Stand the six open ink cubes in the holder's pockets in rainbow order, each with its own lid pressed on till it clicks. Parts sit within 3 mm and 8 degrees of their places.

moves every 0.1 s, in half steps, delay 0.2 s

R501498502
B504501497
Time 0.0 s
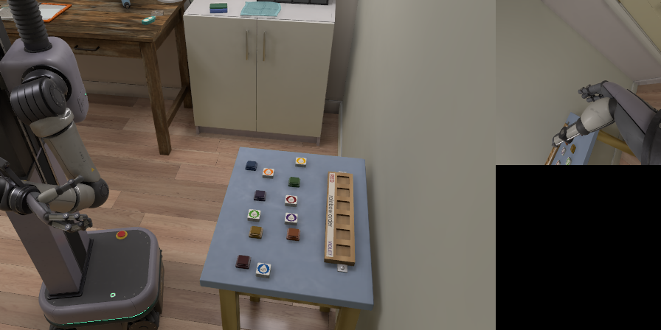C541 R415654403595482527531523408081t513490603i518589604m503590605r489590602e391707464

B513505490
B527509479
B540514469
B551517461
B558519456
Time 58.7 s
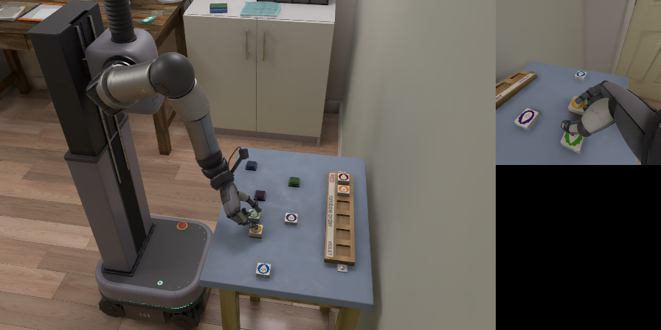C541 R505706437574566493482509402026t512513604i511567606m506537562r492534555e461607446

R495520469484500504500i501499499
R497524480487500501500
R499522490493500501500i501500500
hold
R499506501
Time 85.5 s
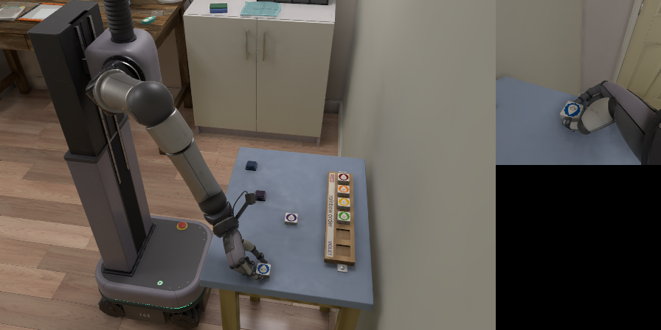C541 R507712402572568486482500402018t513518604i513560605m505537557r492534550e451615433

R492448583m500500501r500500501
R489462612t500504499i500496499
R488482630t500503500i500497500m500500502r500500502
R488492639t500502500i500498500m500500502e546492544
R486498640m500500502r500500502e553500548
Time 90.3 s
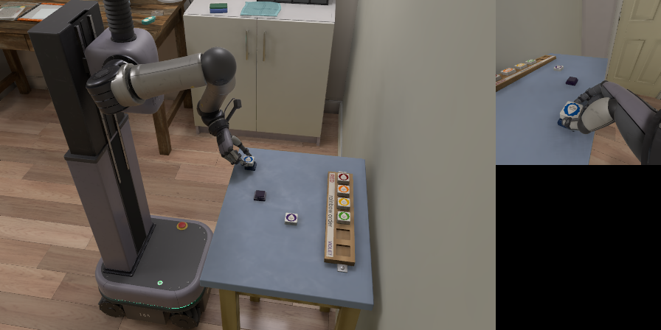C541 R499707498573566484480499402018t513517605i513561606m505536561r492534555e482623485

R506502503497500500500
R511506506496502499500
R511510506
R507512504
R504510501
R500510500
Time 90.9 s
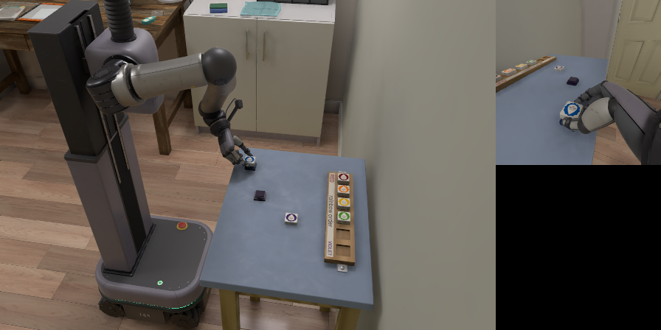C541 R500708498574565482479498402018t513517605i513561606m505536561r492534555e483625487

R500508500
R499506501
hold
R499502501
hold
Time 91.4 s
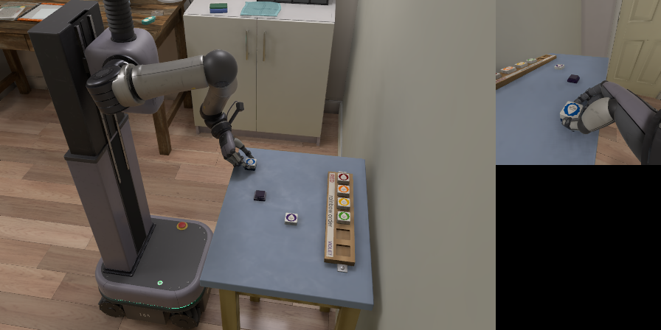C541 R501710498574565482479498402018t513517605i513561606m505536561r492534555e483626487

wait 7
Rt500501500i500499500
Rt501500500i500499500
Rt500498500i500502500
Rt500497500i500503500
Rt500496500i500504500
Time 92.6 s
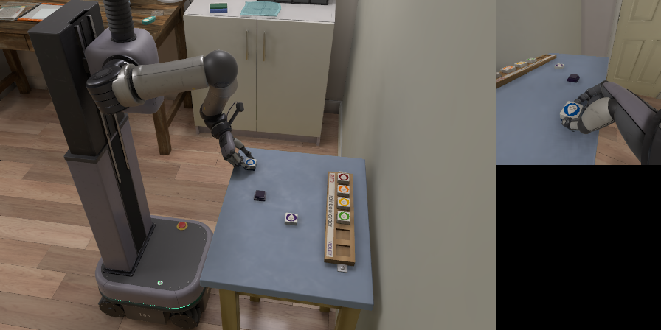C541 R501711498574565483479498402019t513517605i513561606m505536561r492534555e483626487

Ri500504500
Rt500498500m500500501
hold
Rr500500501
Rm500500501
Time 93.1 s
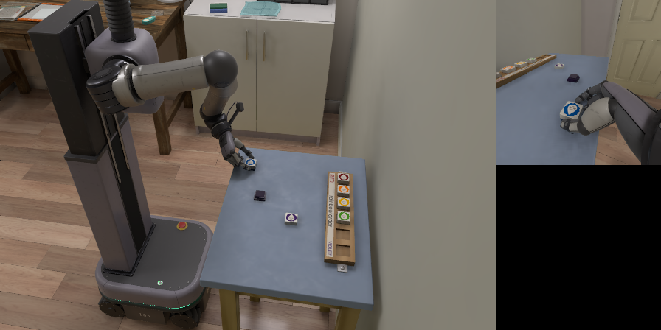C541 R501711498574565482479498402026t513513605i513566606m505536562r492534556e483626487

R499494501i500499500
R499488501
R500480506503498500500
R504476516511498500500
R507478527517498500500
R507484535521500499500
R505498531518500499500
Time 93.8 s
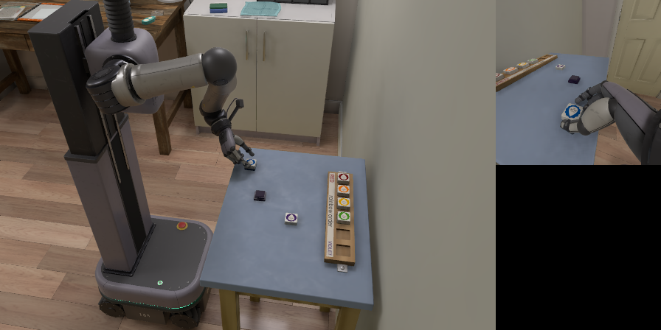C541 R501707501574566487480504402025t513513605i513565606m505536562r492534556e482623485

R503512520
R501526507
R500536503
R501542501
R503540503i497501500
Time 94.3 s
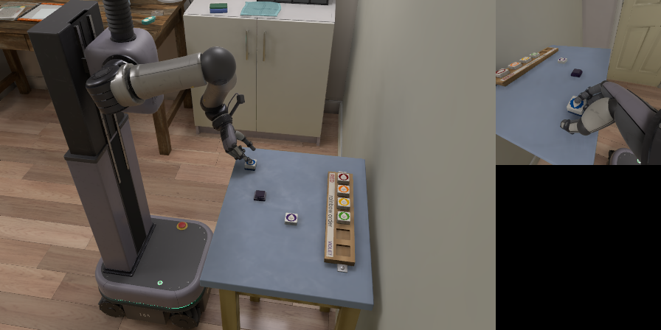C541 R502708504575566491479510403025t513513605i516564606m505536562r492534556e482624485

R507526501i494502500
R508506503
R510492501i491502500
R507482501i491501500
R501482493503498503500i493501499
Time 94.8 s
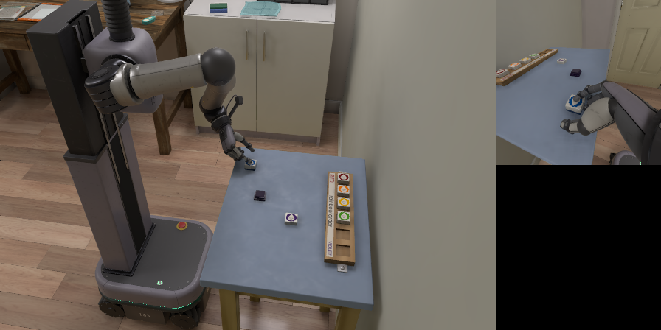C541 R502708505575566490479508402026t513513605i516566606m505536562r492534556e482624486

R496488482496500501500i495500499
R492500469489500503500i499500500
R492514466484500504500i501499500
R495522472486500503500
R496524484
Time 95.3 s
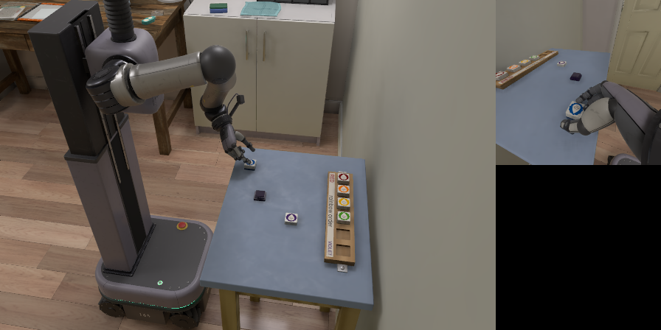C541 R501707500573567488480504402026t513513605i511567605m505536562r492534556e482622484

R497518494i501500500
hold
R500504500
hold
hold
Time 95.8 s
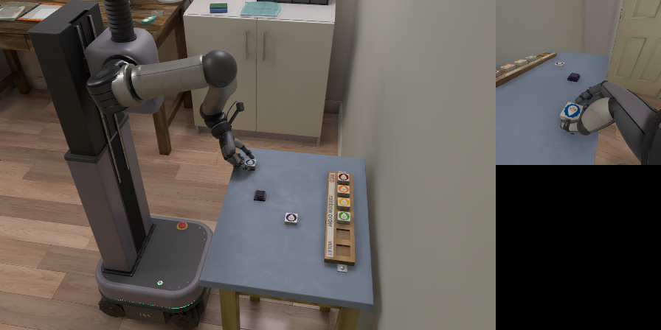C541 R501711498573567485480500402026t513513605i513566605m505536562r492534556e483625486

R499500501
Rt500505500i500496500
Rt500506499i501495500
Rt501517496i502484497m500500498r500500498
Rt500504499i500496499m499500500r500500499
Rt501513497i501488497m500500498r500500498
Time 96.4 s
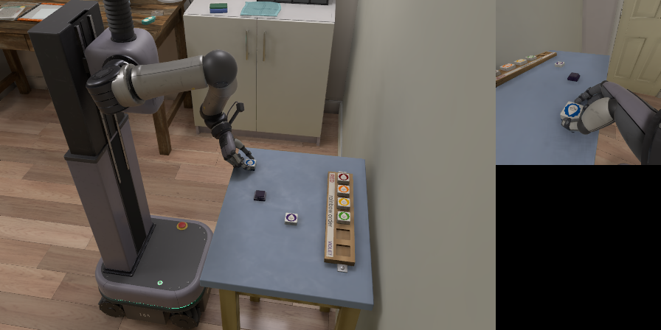C541 R501711498573567485480500402017t513519604i513561605m505536562r492534555e483625486

Rt501518495i502482495m500500497r500500498
Rt501519495
Rm500500497r500500498
R500496500t501515497i501485497m500500497r500500498
R500484500t501512498i501488498r500500498
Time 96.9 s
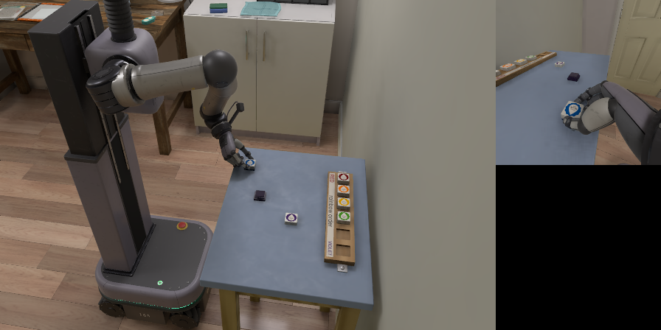C541 R501711498573567485480500402016t513520604i513560605m505536558r492534552e483625486

R501468499t501508499i501492499m500500497r500500498
R510448487501500501500t501506499i501494499r500500498
R523436472t500504499i500496499m500501498r500501498
R544438445503498503500t501503499i500497499m500501500
R563452421503498503500t500502500i500498500m500500502r500501500
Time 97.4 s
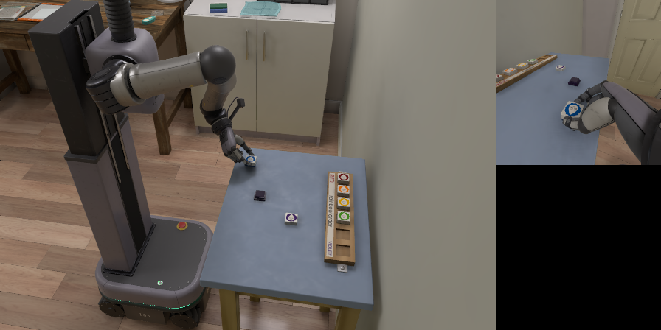C541 R502704496573567485480501402017t513519604i513561605m505537555r492534549e481619482

R577472404t500501500i500499500m500500503r500500502
R584486397504500501500t500503500i500498500
R586494396t500502500m500500502r500500502
R584496394504500501500r500500502
R586498393m500500502
